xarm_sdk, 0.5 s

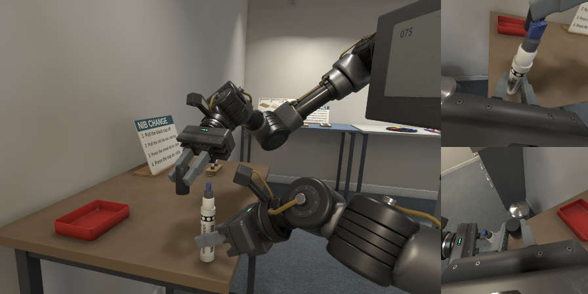R 627 37 145, 50 65 -57, 79 -61 -1, 25. L 578 81 43, 69 -53 -50, -61 -80 0, 24. Base. Camera 610 534 300, -11 -98 -19, -99 10 3
right.set_servo_cartesian([626.6, 36.8, 144.9, -179.4, -54.9, 52.0])
right.set_gripper_position(196)
left.set_servo_cartesian([578.5, 80.9, 43.4, 179.8, -60.3, -37.1])
left.set_gripper_position(189)
base.move(0.0, 0.0, 0.0)

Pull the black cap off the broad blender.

right.set_servo_cartesian([643.9, 19.4, 50.4, -179.8, -55.1, 52.1])
right.set_gripper_position(3)
left.set_servo_cartesian([578.4, 80.8, 43.4, 179.7, -60.4, -37.1])
left.set_gripper_position(1)
base.move(0.1, 0.0, 0.0)
